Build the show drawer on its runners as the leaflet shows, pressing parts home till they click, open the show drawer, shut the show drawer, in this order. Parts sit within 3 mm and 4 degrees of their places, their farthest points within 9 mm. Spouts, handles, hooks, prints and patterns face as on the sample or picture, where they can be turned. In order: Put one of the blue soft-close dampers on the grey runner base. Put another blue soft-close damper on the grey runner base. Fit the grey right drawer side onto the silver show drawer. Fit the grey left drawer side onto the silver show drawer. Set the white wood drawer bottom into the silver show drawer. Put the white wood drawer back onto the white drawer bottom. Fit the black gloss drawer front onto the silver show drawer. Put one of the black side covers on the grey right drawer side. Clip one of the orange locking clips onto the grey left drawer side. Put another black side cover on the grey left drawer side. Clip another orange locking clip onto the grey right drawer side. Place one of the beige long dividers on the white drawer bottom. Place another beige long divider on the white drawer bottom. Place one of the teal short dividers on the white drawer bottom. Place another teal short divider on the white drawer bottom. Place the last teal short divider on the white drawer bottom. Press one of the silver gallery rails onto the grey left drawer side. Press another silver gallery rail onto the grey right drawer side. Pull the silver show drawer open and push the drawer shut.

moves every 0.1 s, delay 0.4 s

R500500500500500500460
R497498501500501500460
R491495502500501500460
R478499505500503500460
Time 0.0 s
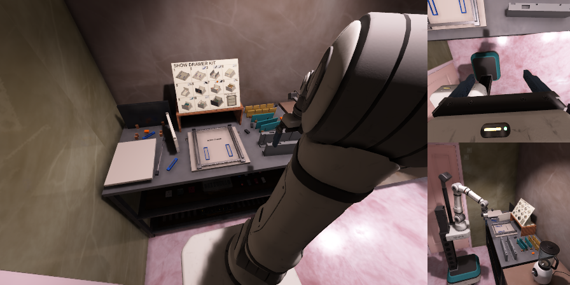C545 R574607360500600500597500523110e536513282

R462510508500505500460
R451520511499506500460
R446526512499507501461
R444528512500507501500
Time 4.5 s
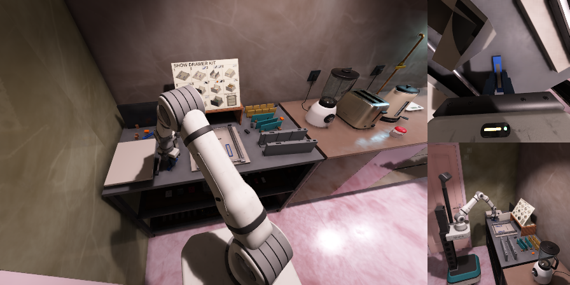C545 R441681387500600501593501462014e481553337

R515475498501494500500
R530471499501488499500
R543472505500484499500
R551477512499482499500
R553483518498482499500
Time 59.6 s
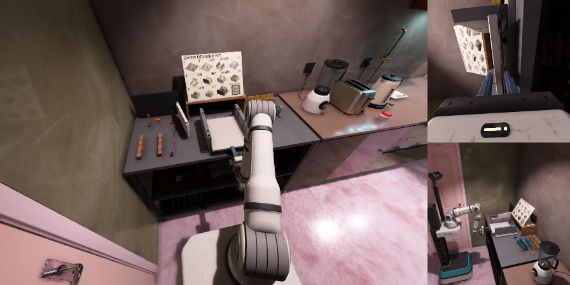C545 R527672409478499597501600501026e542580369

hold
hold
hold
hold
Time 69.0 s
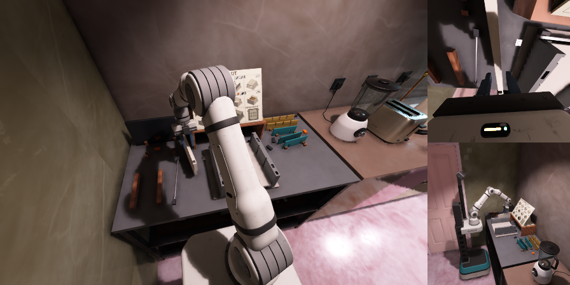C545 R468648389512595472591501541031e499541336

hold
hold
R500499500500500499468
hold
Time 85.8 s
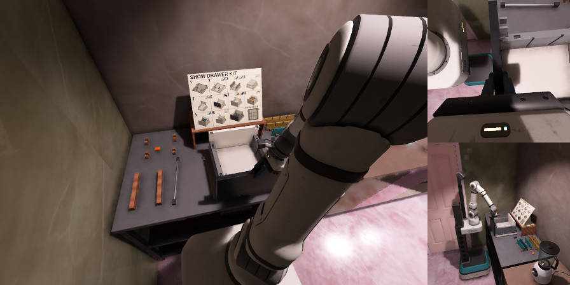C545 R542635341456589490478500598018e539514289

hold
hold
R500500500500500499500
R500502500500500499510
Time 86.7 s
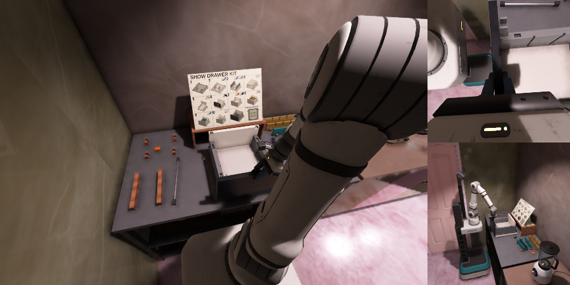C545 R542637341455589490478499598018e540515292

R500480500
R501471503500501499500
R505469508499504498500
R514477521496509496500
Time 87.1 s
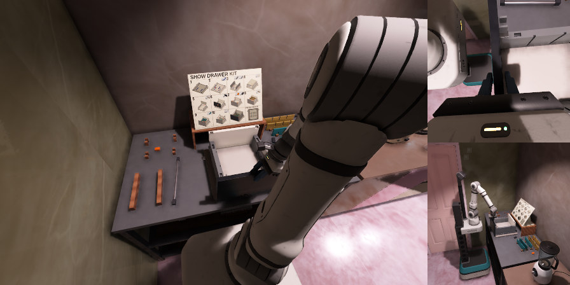C545 R542637341456589490478500598027e540514290

R524490536493515493509
R530503547493518491500
R532511551494519490500
R533517551495519490500
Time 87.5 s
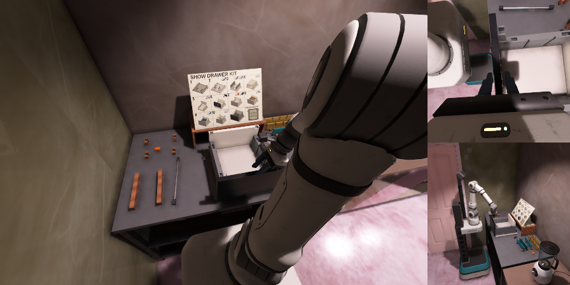C545 R544625344458590491482501598027e537513285

R533521551496519491500
R532524551497519491500
R531526549497518491500
R530528549498518491500
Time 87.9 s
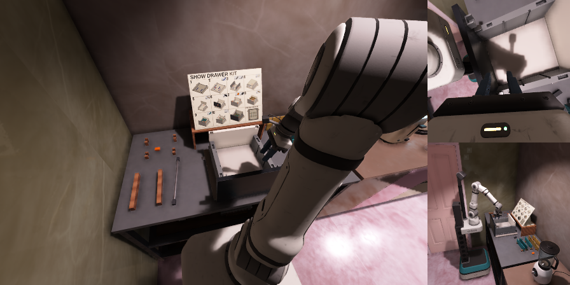C545 R556627363468594492509511599036e544517302

R530530549499519491500
R528532548499519491500
R527534547500520491500
R525537545500520491500
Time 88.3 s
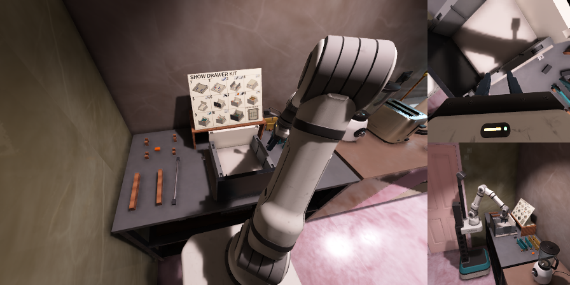C545 R569637385478597494537514592036e552527321

R523540543501519492500
R518543537502517493500
R514543528502514494500
R508534517501509496500
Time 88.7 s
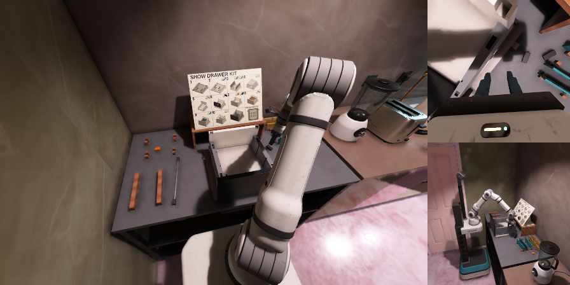C545 R582653407491600497566508575036e558540338

R503523508501504498500
R501511502
R500504499
hold
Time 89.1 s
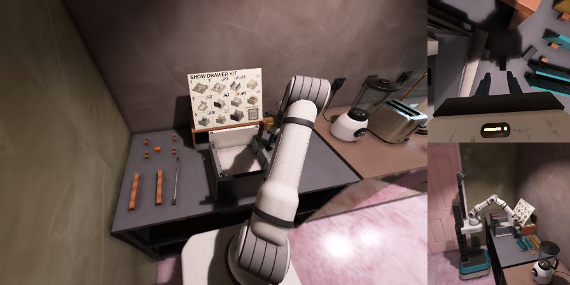C545 R588669419499600500579501561036e561555350

hold
R499507500
R499515499
R499517499
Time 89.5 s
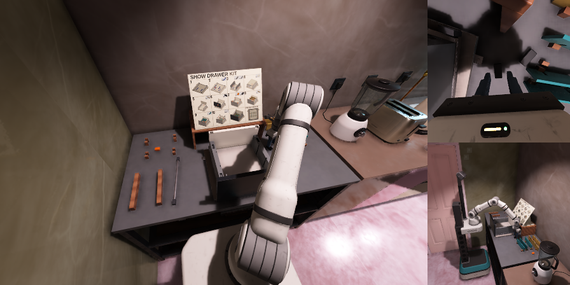C545 R588673420500600500581500559036e562556351

R500514500
R500508500
hold
hold
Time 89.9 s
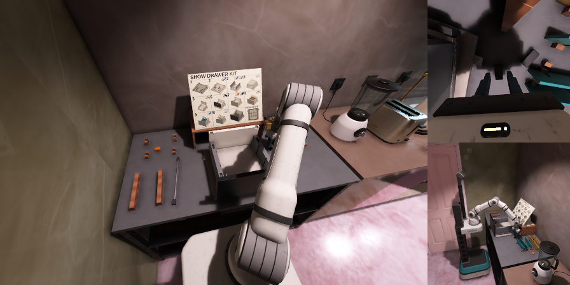C545 R588677420500600500580500559036e562559353

R500500500500501500464
R500500500
hold
hold
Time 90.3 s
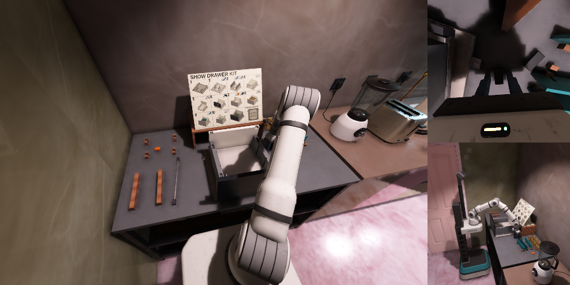C545 R588680420500600500580500559036e562560354

hold
hold
hold
hold
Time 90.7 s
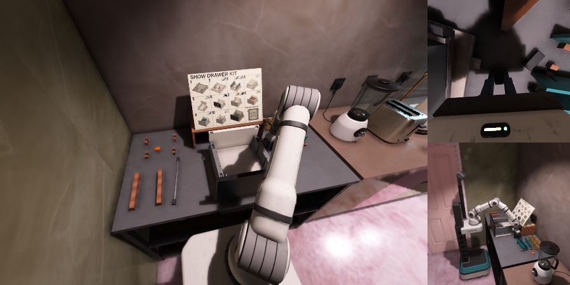C545 R588680420500600500581500559019e562560354

R500492500
R499481499
R494466494501505500500
R489456489501510500500
R483450485502513500500
R479451484502515501500
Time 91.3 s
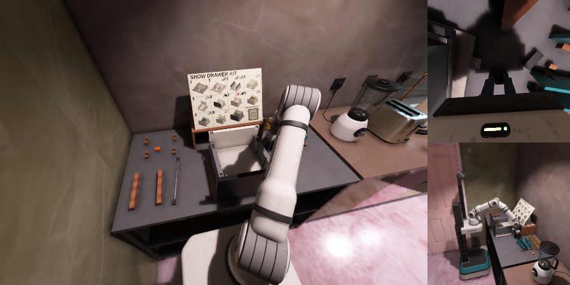C545 R588676420500600500581500559018e562558352

R473453484501516501500
R467458484500515501500
R462470487498513501500
R462484489497510501500
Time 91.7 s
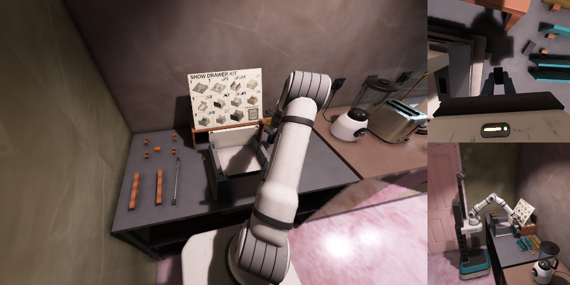C545 R581657415500600504590499543018e556542341

R472498494497506500500
R484506497498503500500
R494506499
hold
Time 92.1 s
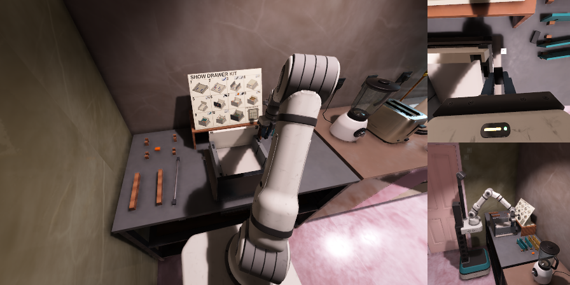C545 R566643409500600502597500525018e547533332

R500500500
hold
hold
R500503500
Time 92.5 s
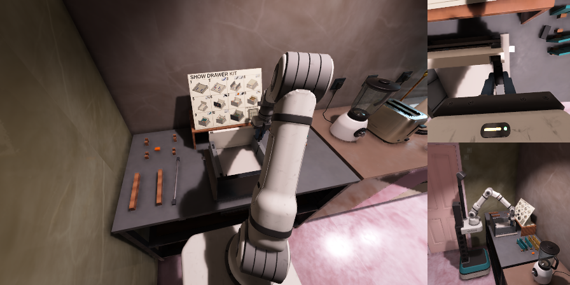C545 R562645408500600500598500522018e545533333

R499506500
R499509500
R500510500
hold
R500502500
hold
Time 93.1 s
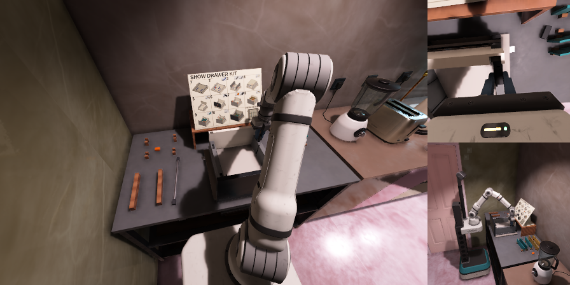C545 R562647408500600501598500522018e545533334

R500500500
R500501500
R500504500
R500507500
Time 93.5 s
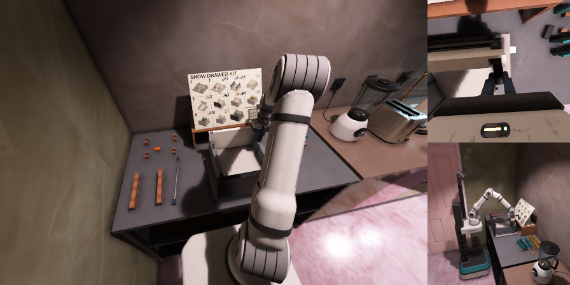C545 R562649408500600500597500522018e545534335

R500511500
R500514500
R500517500
R500519500
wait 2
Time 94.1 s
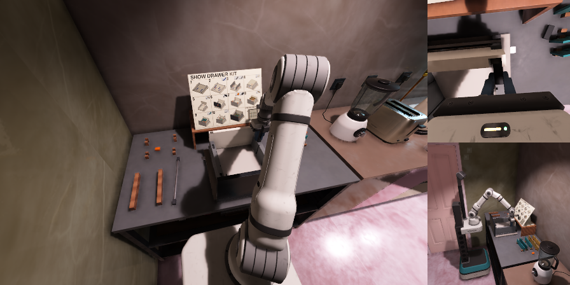C545 R562649409500600501597500522018e546534336

R500510500
R500502500499499500510
R500500500
R500500500500500500500
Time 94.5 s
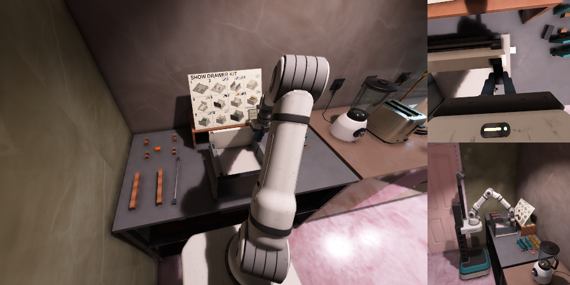C545 R562650409500600502598500522018e546535336

hold
R500498500
R500490500
R499480499500499500500
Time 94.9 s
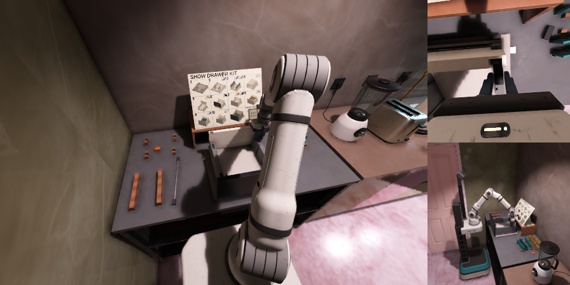C545 R562649408500600501597500523028e545534334

R489468497500495500500
R476463494500491500507
R461465493500487500500
R450473492499484500500
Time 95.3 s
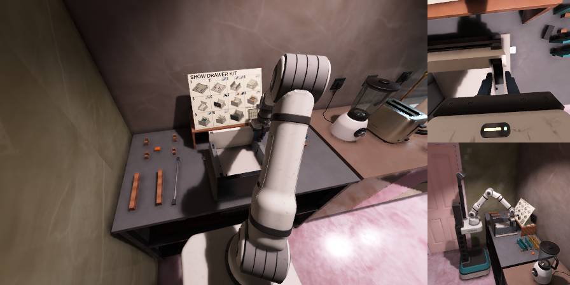C545 R562647408500600501597500523028e545533332

R443481494499482500500
R440487496500482500500
R439492497500483500500
R438496498500483500500
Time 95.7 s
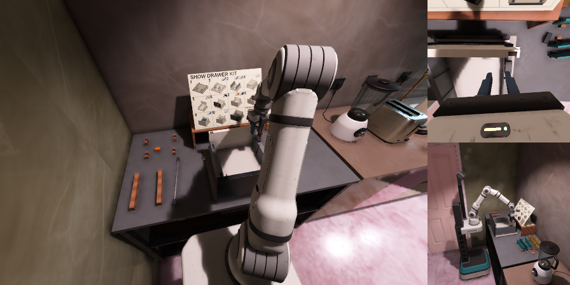C545 R549632406500600501593500537035e537526324

R438500499500483500500
R439503500499484500500
R439506502499485501500
R439508504500484501500
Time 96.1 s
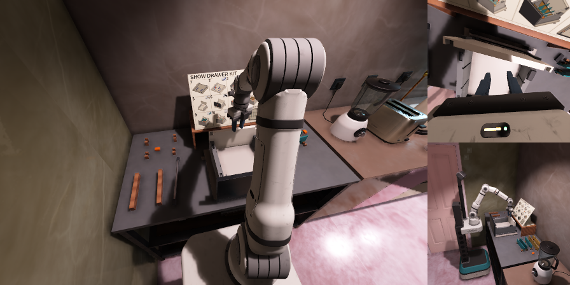C545 R524627404501600501580499560035e527524321

R439510504500484501500
R439511504500485500500
R440513505500485500500
R441516506500485501500
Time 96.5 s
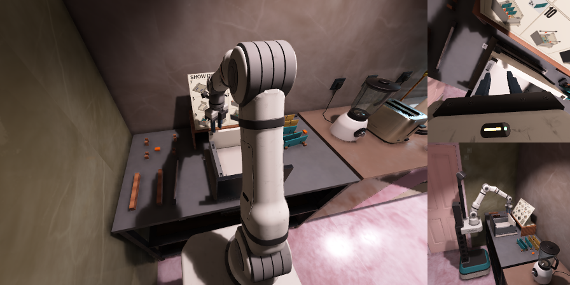C545 R497629404501600500564499577035e517527324

R442518507500485501500
R442519508500485501500
R443522509500485501500
R444524509500485501500
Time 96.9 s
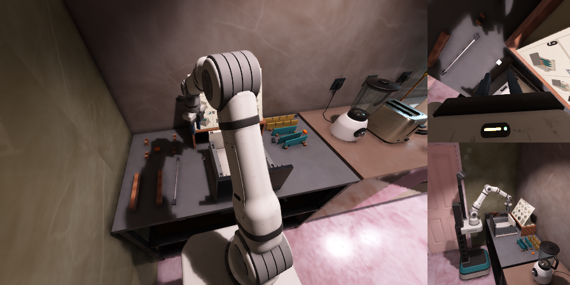C545 R471634405501600500544499590035e504534330

R445527510500485501500
R447529511500485501500
R449533511501485501500
R453537511501486500500
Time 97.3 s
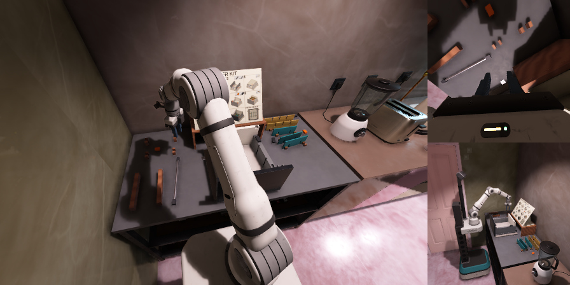C545 R446643408501600500523500597035e490547337

R460540511500488500500
R469541510500490501500
R482533507500493501500
R492521503
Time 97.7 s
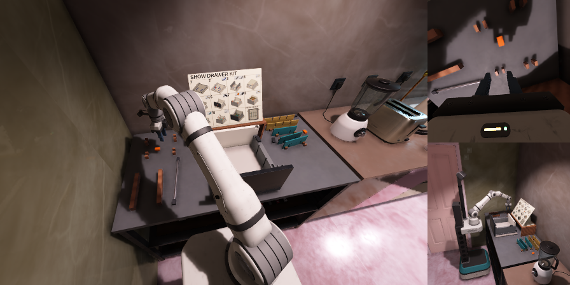C545 R424656412500600500501500600035e476567344

R498509501
R500503501501500501500
hold
hold
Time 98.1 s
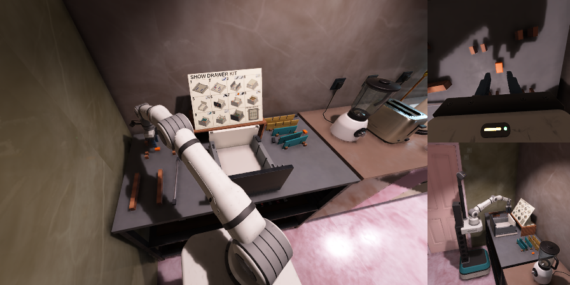C545 R412671415501600499488501599035e470585348

hold
hold
R501508499
R501516499500499500500
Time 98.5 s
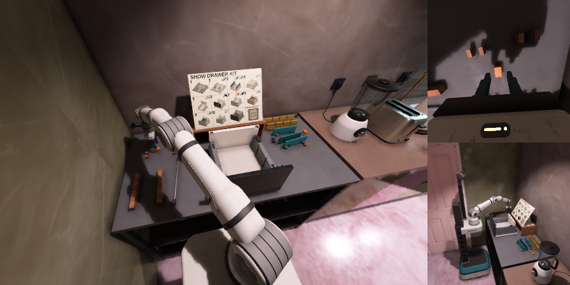C545 R412673415500600500488500599035e470584348

R501518499
R500514500
R501508499
R500503500
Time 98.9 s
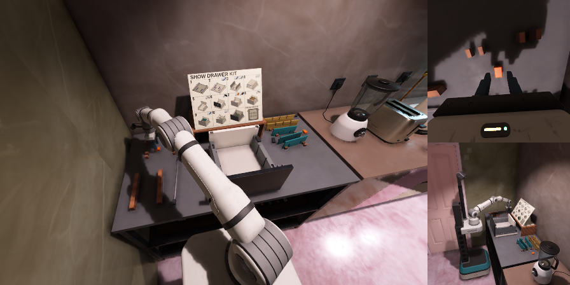C545 R412676415500600500487500599035e469586348

hold
R500500500500500500464
hold
hold
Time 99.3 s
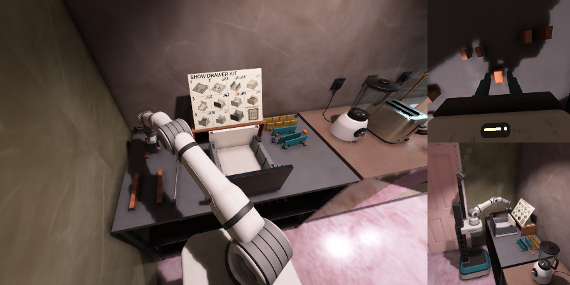C545 R413680415500600500487500599035e469588348

hold
hold
hold
hold
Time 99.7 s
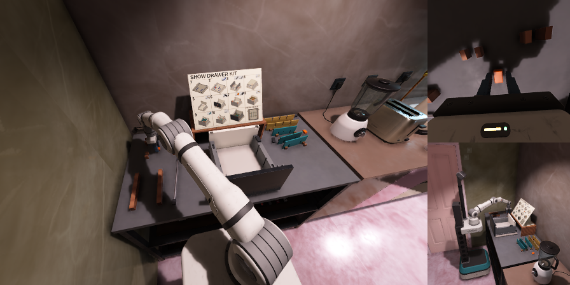C545 R412680415500600500487500599019e469588349

hold
R500491499
R502482498500501500500
R511475492500506499500
R522474485499511499500
R533475478499515500500
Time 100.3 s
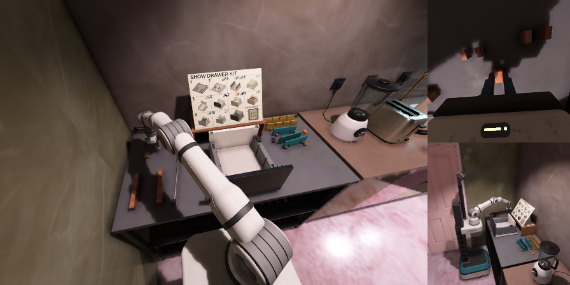C545 R412680415500600500487500599018e469587348

R541478473499519500500
R546480470499521499500
R548481468499521499500
R548482467499520499500
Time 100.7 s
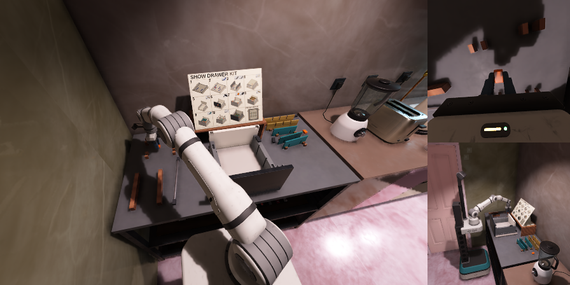C545 R419670411500600500498500600018e474570344

R549482466499520499500
R549482467499520499500
R549483467500520499500
R548483467500520499500
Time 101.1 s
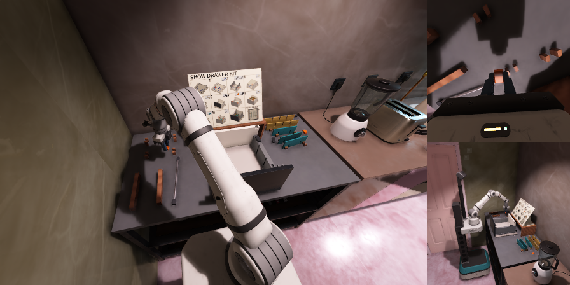C545 R438662398500600499528501596018e486548336

R548483467499520499500
R548483467499519499500
R549484467500519499500
R549484466500520500500
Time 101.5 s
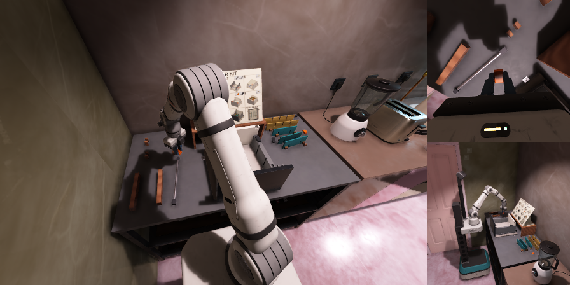C545 R462653383500600499558500582018e500532324

R548485466500521500500
R548486467500521499500
R548489467500521499500
R545494470500520499500
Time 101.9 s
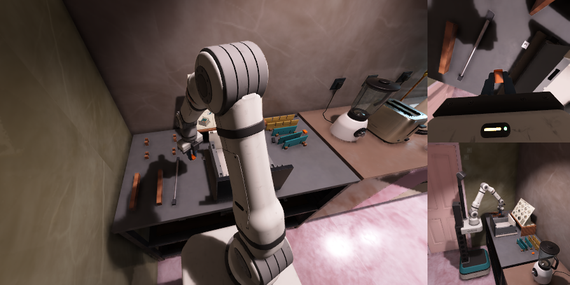C545 R480647371500600499576500565018e513521310

R538500474500518500500
R524507484500513500500
R512511492500507499500
R504509498
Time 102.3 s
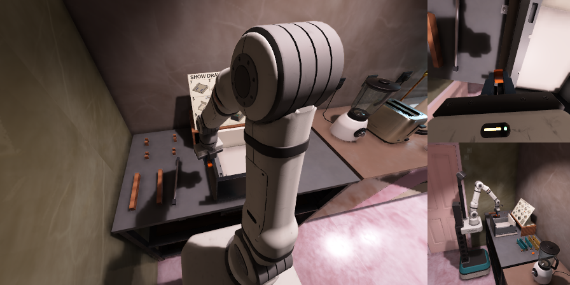C545 R500642357499600500593501538018e525515294

R501503500
hold
hold
R499502501
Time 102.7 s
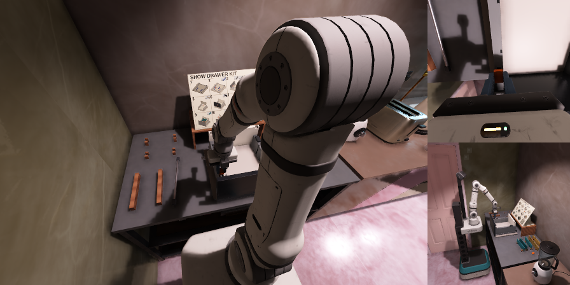C545 R510645350500600500597500522018e526515292

R499505501
R500508500
R500510500
R500507500
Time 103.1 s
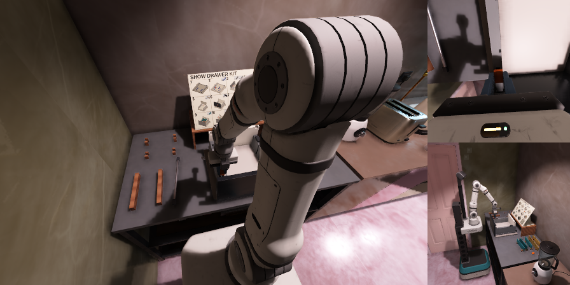C545 R510645351500600500597500523018e526515293

hold
hold
hold
R500502500
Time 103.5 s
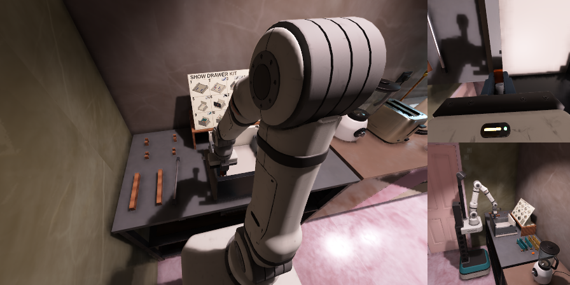C545 R510649351500600500597500523018e525515296

R500505500
R500507500
R500510500
R500512500500500500500
